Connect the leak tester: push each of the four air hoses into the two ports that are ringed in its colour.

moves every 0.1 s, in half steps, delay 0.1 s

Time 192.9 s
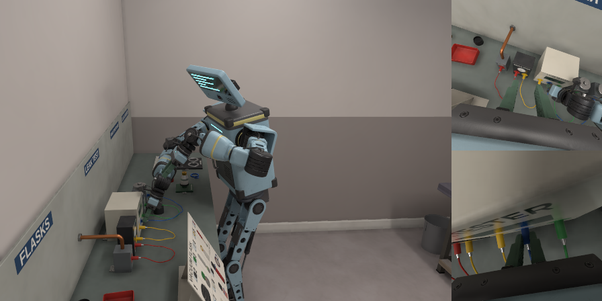C519 R402733639461587470490528595020e427666730 L434654604437577486478500598031e535627575

hold
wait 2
R502492503
R506482508500500500540
R506468520500500500540
R508456533501498502540
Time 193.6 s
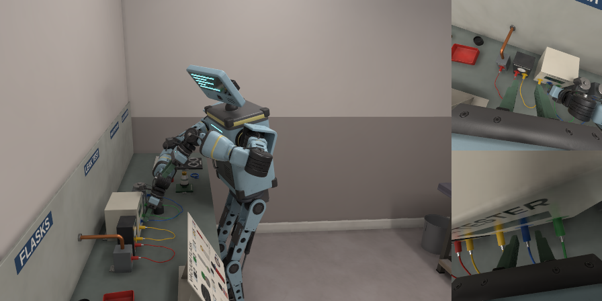C519 R403731639461587470490528595038e426666731 L434654604437577486478500598031e535627575

R509446552503494501536e457470551
R509442566506492501500e452464561
R505442582508492502500e453464573
R502450593510490500500e456468581
R494452598510488500500e462466586
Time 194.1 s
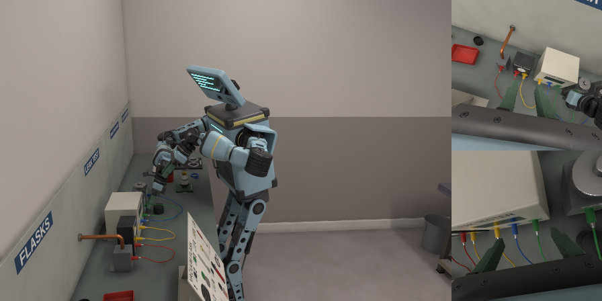C519 R405717655461588471484525596088e415659746 L434654604437577486479500598031e535627575

R489458602510488500500e470466591
R484460601511488502500e477464591
R481464600511486502500e482464592
R479466604511486502500e490466596
R475466606511488502500e497466599
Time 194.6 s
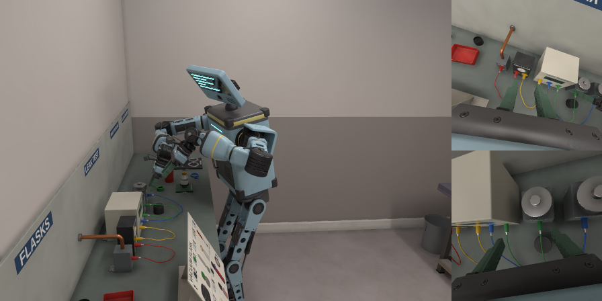C519 R402705682463589474473516595088e407649771 L434654604437577486479500598031e535627575

R474464605511488502500e504466599
R478468602511486502500e510468597
R476466601511488505500e517468597
R478468595509488503500
R480472581508490502500
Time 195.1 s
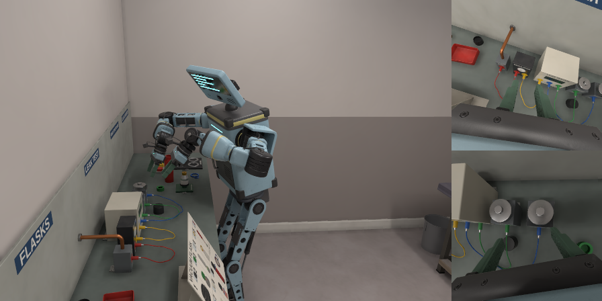C519 R396696710463590478461506592088e409640798 L434654604437577486479500598031e535627575

R484478566507492503500
R490486543504494502500
R492490524503498501500
R497496509503500501500
hold
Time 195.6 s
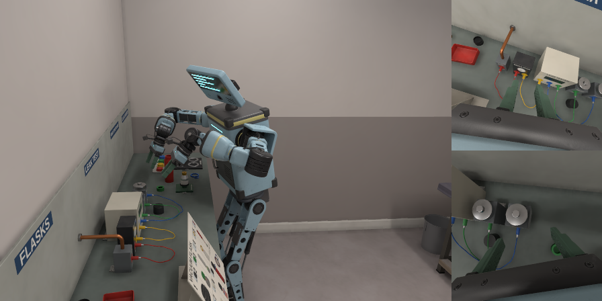C519 R393690725462590480455501589088e415637813 L434654604437577486479500598031e535627575

R500500500
hold
B500500499
B495498490
B486496473
B477495455
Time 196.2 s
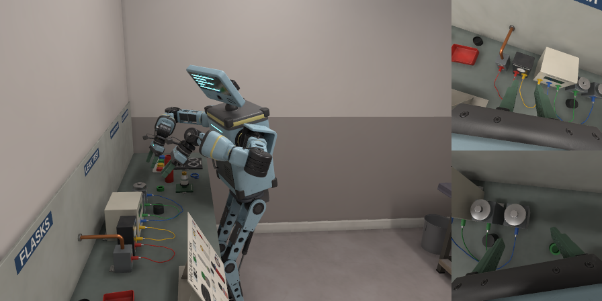C519 R393690727462591481456500590088e416637815 L433654605437577487480500598031e534627576

B471494444
B469494442
B472495448
B479496460
B489497478
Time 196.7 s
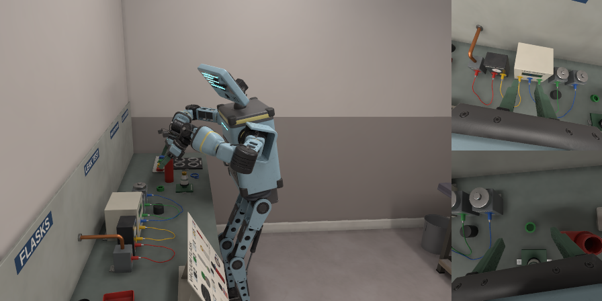C519 R410690759459590488473500596088e449637840 L426654631436577499499500600031e519627583

hold
hold
hold
hold
hold
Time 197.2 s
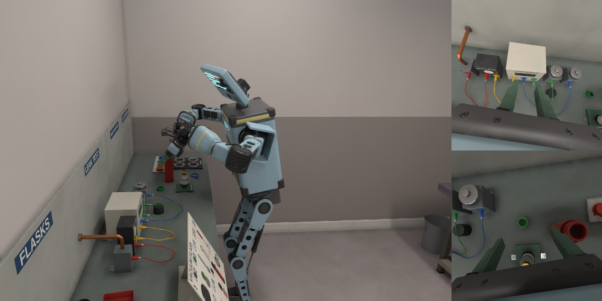C519 R413690764459591490477500597088e456637844 L424654636436577501502500600031e516627584

hold
hold
hold
hold
hold
